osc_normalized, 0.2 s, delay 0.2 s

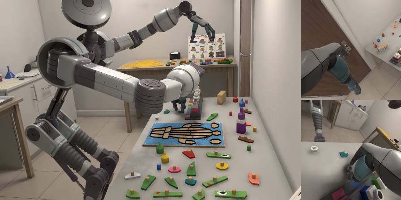R 579 124 25, 0 0 -100, -70 72 0, 17, tips 21 32 153, 23 85 154, 9 54 93. L 699 636 355, 0 0 -100, -96 30 0, 119, tips 22 14 152, 30 -130 154, 6 -130 154. Base. Camera 766 -1417 557, -21 93 -29, 98 20 -8

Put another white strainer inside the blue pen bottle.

[-0.001, 0.001, -0.006, 0.000, 0.000, 0.000, 0.80, 0.000, 0.037, 0.000, 0.001, -0.021, 0.004, 0.000, 0.000, 0.000, 0.000, 0.000, 0.000, 0.000, 0.000, 0.000, -1.00, 0.000, 0.000, 0.000, 0.000, 0.000, 0.000, 0.000, 0.000, 0.000, 0.000, 0.000, 0.000]
